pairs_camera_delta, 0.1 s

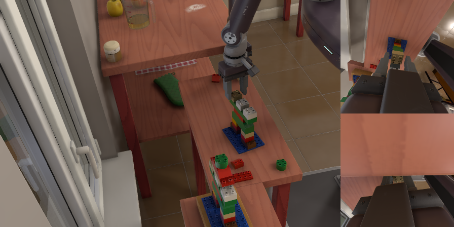R 276 -171 1629, 12 75 65, 94 -30 17, 30. L 214 -69 1311, 12 75 65, 93 -31 19, 44. Base. Camera 1759, -12 -75 -65

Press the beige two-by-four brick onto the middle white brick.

R: position x=-4 y=-7 z=-28 grip=-30 | L: position x=-2 y=-12 z=-22 rotation rx=-0.5 ry=-2.8 rz=-2.5 | base forward=+0 left=+0 turn_left=+0.0
